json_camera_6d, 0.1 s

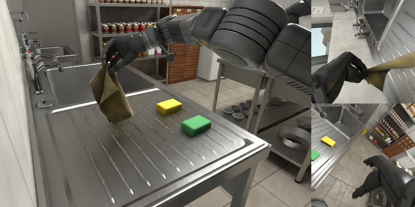R 403 -193 672, -2 90 44, -53 -38 76, 96, tips 15 -12 123, 21 106 124, 4 106 125, -13 107 122, -28 104 102. L -143 -106 633, -60 76 -25, 72 38 -59, 2, tips 15 -38 125, 21 -54 126, 4 -55 125, -13 -49 121, -27 -51 109. Camera 1281, 2 -90 -44
{"right": {"position": [0.403, -0.193, 0.672], "rotation": [-0.849, 0.218, -0.481, -0.527, -0.384, 0.758], "gripper": 0.096, "thumb": [0.015, -0.012, 0.123], "index": [0.021, 0.106, 0.124], "middle": [0.004, 0.106, 0.125], "ring": [-0.013, 0.107, 0.122], "little": [-0.028, 0.104, 0.102]}, "left": {"position": [-0.143, -0.106, 0.633], "rotation": [0.354, 0.528, 0.772, 0.717, 0.377, -0.586], "gripper": 0.002, "thumb": [0.015, -0.038, 0.125], "index": [0.021, -0.054, 0.126], "middle": [0.004, -0.055, 0.125], "ring": [-0.013, -0.049, 0.121], "little": [-0.027, -0.051, 0.109]}}

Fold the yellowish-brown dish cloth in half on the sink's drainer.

{"right": {"position": [0.403, -0.193, 0.673], "rotation": [-0.849, 0.217, -0.481, -0.527, -0.384, 0.758], "gripper": 0.096, "thumb": [0.015, -0.012, 0.123], "index": [0.021, 0.106, 0.124], "middle": [0.004, 0.106, 0.125], "ring": [-0.013, 0.107, 0.122], "little": [-0.028, 0.104, 0.102]}, "left": {"position": [-0.137, -0.128, 0.635], "rotation": [0.373, 0.635, 0.676, 0.638, 0.354, -0.684], "gripper": 0.000, "thumb": [0.015, -0.039, 0.124], "index": [0.021, -0.053, 0.125], "middle": [0.004, -0.054, 0.125], "ring": [-0.013, -0.048, 0.121], "little": [-0.027, -0.051, 0.109]}}
